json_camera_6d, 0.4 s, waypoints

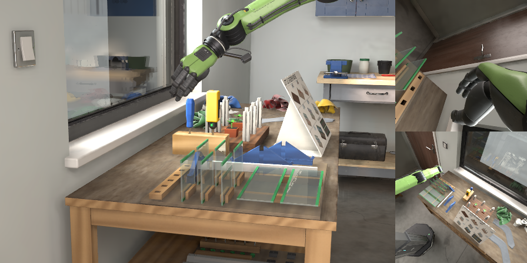R -43 -102 1466, -51 75 42, -46 18 -87, 34, tips 15 22 124, 23 71 126, 6 71 125, -10 40 66. Base. Camera 451, 0 -98 -19
{"arm": {"position": [-0.043, -0.102, 1.466], "rotation": [0.730, 0.635, -0.254, -0.460, 0.180, -0.869], "gripper": 0.034, "thumb": [0.015, 0.022, 0.124], "index": [0.023, 0.071, 0.126], "middle": [0.006, 0.071, 0.125], "ring": [-0.010, 0.040, 0.066]}, "base": [0.000, 0.000, 0.000]}

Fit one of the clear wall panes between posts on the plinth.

{"arm": {"position": [-0.034, -0.094, 1.477], "rotation": [0.695, 0.561, -0.450, -0.592, 0.089, -0.801], "gripper": 0.019, "thumb": [0.015, 0.031, 0.125], "index": [0.023, 0.063, 0.126], "middle": [0.006, 0.063, 0.126], "ring": [-0.010, 0.040, 0.067]}, "base": [0.000, 0.000, 0.000]}
